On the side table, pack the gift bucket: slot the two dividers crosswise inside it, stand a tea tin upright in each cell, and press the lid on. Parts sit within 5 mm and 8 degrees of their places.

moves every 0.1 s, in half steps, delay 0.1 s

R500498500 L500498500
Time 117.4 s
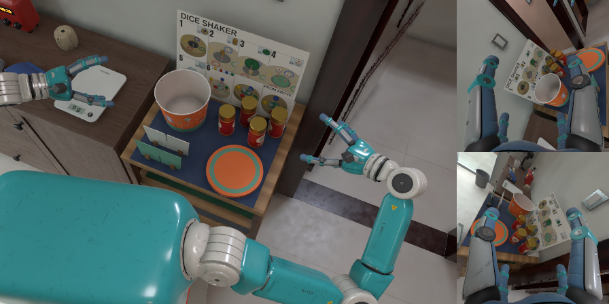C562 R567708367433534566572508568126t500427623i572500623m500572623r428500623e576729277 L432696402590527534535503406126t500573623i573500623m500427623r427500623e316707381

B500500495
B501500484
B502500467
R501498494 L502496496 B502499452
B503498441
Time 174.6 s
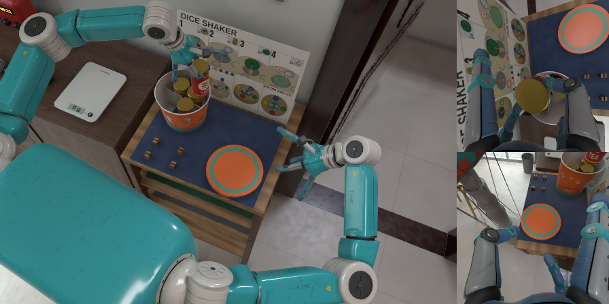C562 R549737364431571518566551555059t500464623i596500608m500536623r404500609e573720286 L486719432542590510522500403045t500529622i585500618m500471622r419500620e393686427

L408504504499504502500
L426502504
L447502502499502502500e448496496
L472500501
L491496500
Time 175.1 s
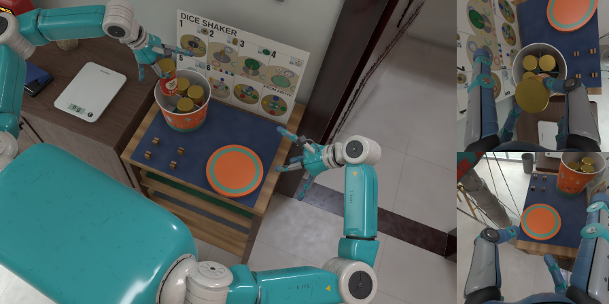C562 R548737364431571518566550556059t500464623i596500608m500536623r404500609e573720287 L464721434541591509520500402045t500529622i585500618m500471622r419500620e371688429

hold
hold
hold
L499524497
L500550496501500498500
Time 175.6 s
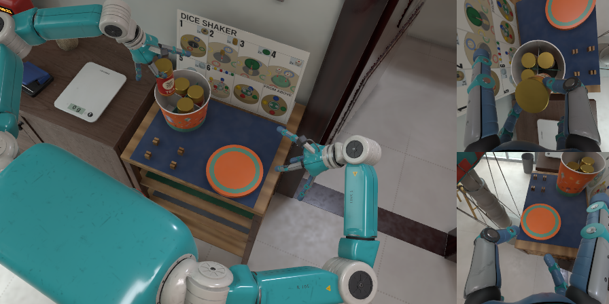C562 R548737364431571518566550556059t500464623i596500608m500536623r404500609e573720287 L463721434541591508519500402045t500529622i585500618m500471622r419500620e370687428

L499562497
L501560498
L502560496
L503562499
L504562500
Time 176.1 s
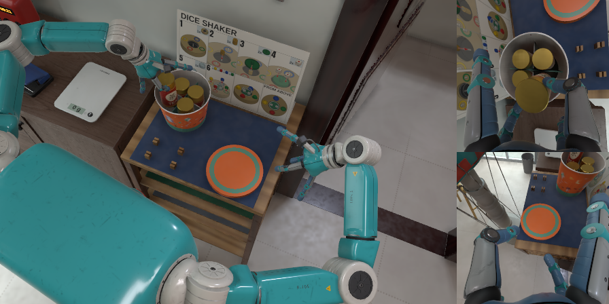C562 R549737364431571518566550556059t500464623i596500608m500536623r404500609e573720287 L464738434542590508519500402045t500529622i585500618m500471622r419500620e369696429

L506558501
L505550498
L501540498t500477490m500533483r497500498e503516499
L498532499t500492497m500513496r499500499
L498526499t500501500m500499500r499500500
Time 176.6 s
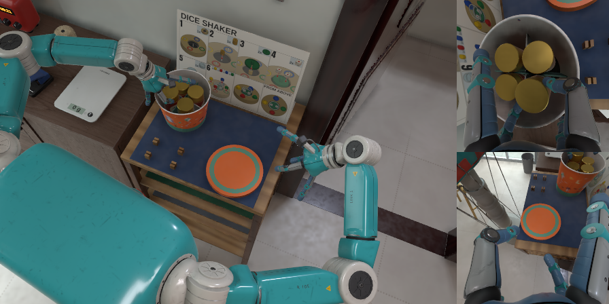C562 R549737364431571518566550555059t500464623i596500608m500536623r404500609e573720286 L465753434542590508519500402045t500529622i585500618m500471622r419500620e370704429

L499514497t500502500m500498500
L499502497t500503500m500497500
Lt500503500m500497500
Lt500505500i505500496m500495500r493500495
L500492500t500503500i506500496r489500492
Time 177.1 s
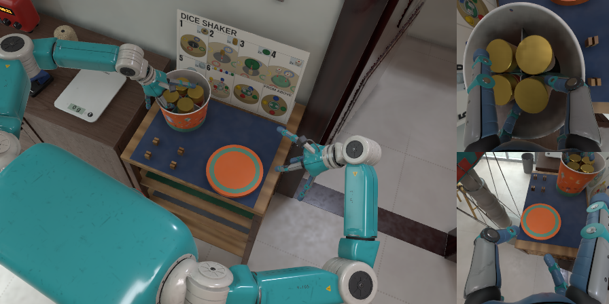C562 R548737364431571518566550555059t500464623i596500608m500536623r404500609e573720286 L465757434542590509520500402052t500533623i585500618m500467623r419500620e370706429

L501470498i506500495r489500492
L499444497i508500494r491500493
L498424499r494500495
L498418499t500501501i505500496
L498428499
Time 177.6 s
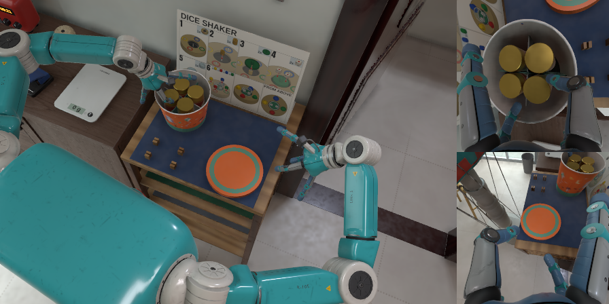C562 R548737364431571518566550556059t500464623i596500608m500536623r404500609e573720286 L465747434542590509519500402059t500536622i594500611m500463623r406500611e370701429

L499448497
L501470498
hold
hold
hold
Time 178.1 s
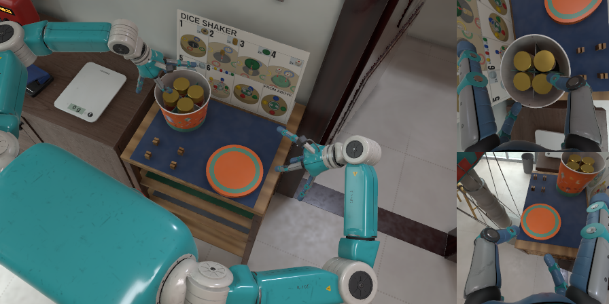C562 R548737364431571518566550556059t500464623i596500608m500536623r404500609e573720286 L465736434542590509519500402060t500537623i596500609m500463623r404500609e371696429

L498498499
hold
hold
Lt500501500i499500501m500498501r501500500
Lt500510502i494500505m500490503r506500505
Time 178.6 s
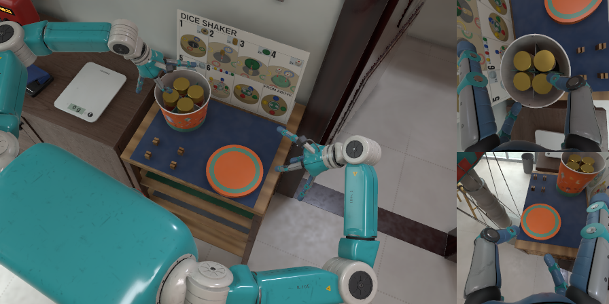C562 R548737364431571518566550556059t500464623i596500608m500536623r404500609e573720286 L465736434542590509519500402060t500537623i596500609m500463623r404500609e371696429

Lt500521503i485500510m500477503r514500510
Lt500530500i480500512m500469500r519500512
Lt500523498i482500509m500474497r518500510
Lt500515497i489500506m500484497
Lt500507498i495500503
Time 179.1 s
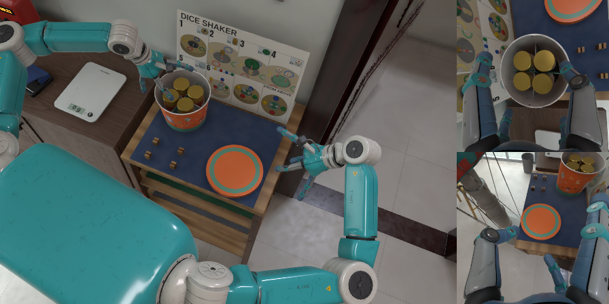C562 R548737364431571518566550556059t500464623i596500608m500536623r404500609e573720286 L465736434542590509519500402118t500566625i578500620m500434625r422500621e371696429

hold
hold
Rt500498501i499500501m500503501r501500501
Rt500489502i494500505m500511503r506500505
Rt500479503i485500511m500524503r515500511
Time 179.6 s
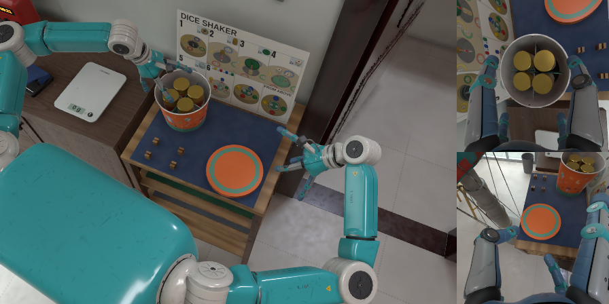C562 R548737364431571518566550556060t500463623i596500609m500536623r404500609e573720286 L465736434542590509519500402126t500573623i573500623m500427623r427500623e371696429

Rt500470500i480500513m500531500r520500513
Ri482500510m500526497r518500510
Rt500484497
Rm500507498
hold
